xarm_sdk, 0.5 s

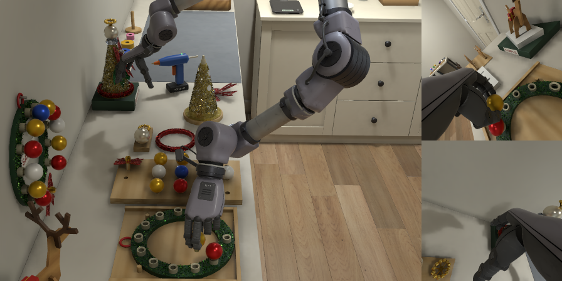R 615 96 164, 0 0 -100, 100 0 0, 96, tips 15 -12 123, 26 105 124, 5 106 125, -16 106 122, -40 102 103. L 142 654 108, 0 0 -100, 17 -99 0, 32, tips 15 -24 124, 23 -72 125, 5 -70 125, -12 -43 56, -28 -40 51. Base. Camera -259 1549 935, 33 -80 -51, -92 -39 1
right.set_servo_cartesian([615.3, 95.8, 163.8, 179.9, 0.0, 90.0])
right.set_gripper_position(850)
right.move_thumb(15.0, -12.0, 123.1)
right.move_index(25.9, 105.4, 124.4)
right.move_middle(5.0, 106.3, 125.3)
right.move_ring(-16.1, 106.2, 121.7)
right.move_little(-39.7, 102.0, 103.2)
left.set_servo_cartesian([142.3, 654.3, 108.0, 179.7, -0.1, 9.9])
left.set_gripper_position(287)
left.move_thumb(14.6, -23.7, 123.9)
left.move_index(22.7, -71.7, 125.0)
left.move_middle(5.0, -70.5, 124.7)
left.move_ring(-11.7, -42.5, 55.7)
left.move_little(-27.7, -39.8, 51.0)
base.move(0.0, 0.0, 0.0)

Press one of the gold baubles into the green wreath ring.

right.set_servo_cartesian([615.2, 95.4, 163.8, 180.0, 0.0, 90.0])
left.set_servo_cartesian([140.2, 666.1, 78.5, 179.9, -0.1, 9.9])
left.set_gripper_position(158)
left.move_thumb(16.9, -45.7, 117.8)
left.move_index(21.8, -58.5, 121.9)
left.move_middle(5.0, -60.2, 121.5)
left.move_ring(-11.6, -42.6, 55.6)
left.move_little(-27.4, -39.9, 50.9)
